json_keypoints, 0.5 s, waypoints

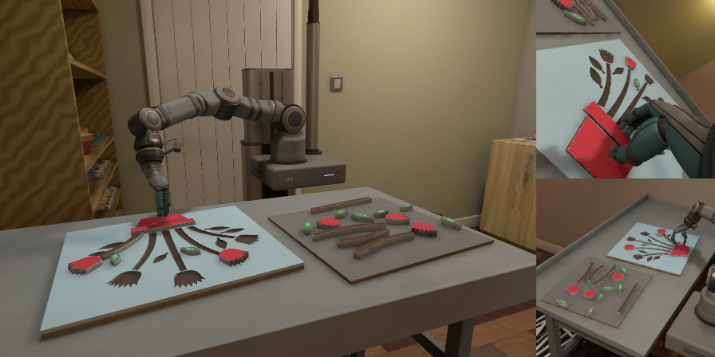R 383 -469 61, -19 -2 -98, 98 10 -19, 28, tips 13 19 104, 18 60 106, 3 60 105. Base. Camera 1215 -472 329, -92 31 -24, 33 95 -2
{"arm": {"points": [405.6, -466.8, 178.8, 359.7, -471.2, 65.5, 406.7, -466.2, 56.4], "thumb": [12.6, 19.5, 104.4], "index": [17.6, 60.4, 105.5], "middle": [3.2, 59.9, 105.3]}, "base": [0.0, 0.0, 0.000]}

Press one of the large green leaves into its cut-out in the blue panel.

{"arm": {"points": [411.1, -448.4, 181.5, 363.0, -454.9, 68.4, 416.9, -447.3, 58.5], "thumb": [12.6, 14.4, 104.4], "index": [17.6, 64.4, 105.6], "middle": [3.2, 64.8, 105.3]}, "base": [0.1, 0.0, 0.000]}
